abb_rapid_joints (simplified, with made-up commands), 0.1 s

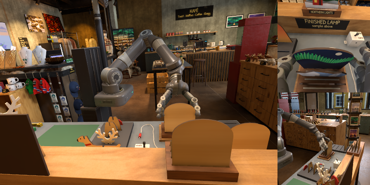R joints -53 53 -79 124 2 27 150, 508 -273 135, 8 -76 -64, -99 -11 0, 133, tips 0 -80 177, 30 95 176, 0 76 179, -30 95 176. Torso joints 728. Base. Camera 504 -911 454, -26 91 -32, 97 25 -8
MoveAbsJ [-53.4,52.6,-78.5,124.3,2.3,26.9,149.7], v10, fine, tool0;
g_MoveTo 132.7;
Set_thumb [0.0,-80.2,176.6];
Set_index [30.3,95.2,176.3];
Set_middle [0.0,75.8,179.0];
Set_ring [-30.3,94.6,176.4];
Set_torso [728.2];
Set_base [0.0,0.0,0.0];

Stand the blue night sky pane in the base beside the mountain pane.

MoveAbsJ [-53.1,53.0,-78.0,124.3,2.7,26.5,150.0], v30, fine, tool0;
g_MoveTo 117.7;
Set_thumb [0.0,-46.2,179.1];
Set_index [30.3,94.8,176.5];
Set_middle [0.0,22.7,177.0];
Set_ring [-30.3,95.0,176.2];
